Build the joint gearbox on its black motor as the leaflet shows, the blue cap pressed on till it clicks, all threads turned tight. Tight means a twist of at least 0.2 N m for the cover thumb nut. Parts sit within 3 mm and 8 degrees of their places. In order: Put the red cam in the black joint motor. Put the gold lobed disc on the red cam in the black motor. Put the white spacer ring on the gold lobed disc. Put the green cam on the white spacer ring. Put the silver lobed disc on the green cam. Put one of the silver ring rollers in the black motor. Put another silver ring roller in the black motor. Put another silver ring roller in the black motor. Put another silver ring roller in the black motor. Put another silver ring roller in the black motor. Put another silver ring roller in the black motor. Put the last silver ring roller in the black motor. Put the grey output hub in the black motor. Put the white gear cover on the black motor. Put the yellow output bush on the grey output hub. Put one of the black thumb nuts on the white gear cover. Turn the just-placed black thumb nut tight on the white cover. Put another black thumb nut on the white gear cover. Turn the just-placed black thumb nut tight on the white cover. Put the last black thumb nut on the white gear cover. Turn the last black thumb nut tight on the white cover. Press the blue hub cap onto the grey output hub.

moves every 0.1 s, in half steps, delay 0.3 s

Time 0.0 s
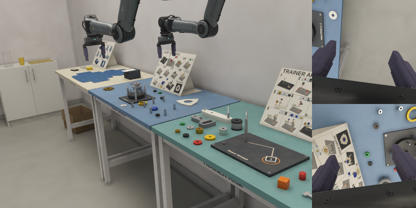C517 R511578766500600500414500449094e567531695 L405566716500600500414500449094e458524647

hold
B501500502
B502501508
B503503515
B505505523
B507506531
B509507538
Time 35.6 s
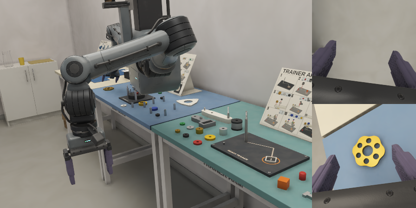C517 R398629848464571560593521530094e434531749 L449607447500600500409500459094e514518476

hold
hold
hold
hold
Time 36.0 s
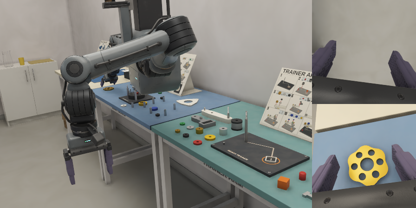C517 R392637856461565565586500551094e436546752 L449607447500600500409500459094e514518476

R499516503500496500500
R501530504500494500500
R503534501500496500500
R500526500
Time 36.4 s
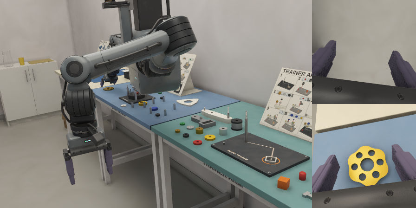C517 R392637856461564566586500551094e436547752 L449607447500600500409500459094e514518476

R500516500
hold
hold
R500500500500500500460
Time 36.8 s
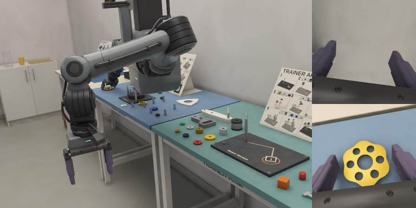C517 R392644856459565564584500554094e438554753 L449607447500600500409500459094e514518476

R500500500500500500460
R500500500500500500460
hold
R500500500500500500460
R500500500500500500490
R500500500500500500490
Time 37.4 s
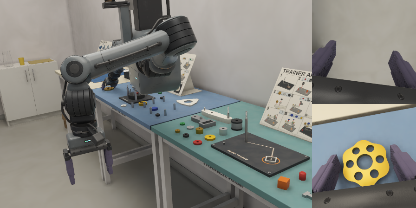C517 R392644856459564565584500554081e438555753 L449607447500600500409500459094e514518476

R500500500500500500490
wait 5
R500476500
R502450496
R511438478
R526448453500498500490
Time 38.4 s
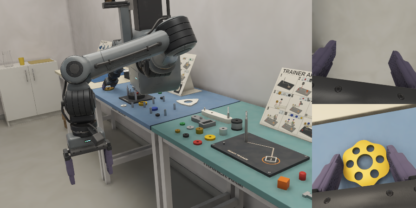C517 R392644856459564565584500554078e438555753 L449607447500600500409500459094e514518476

R543464432500500500490
R553478419500500500490
R554490414e476438473
R553500415e480456478
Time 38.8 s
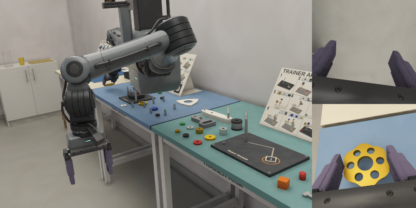C517 R396632849459564565584500554077e433538750 L449607447500600500409500459094e514518476

R551514416e490472485
R549526420e495488493
R535534442
R520536466
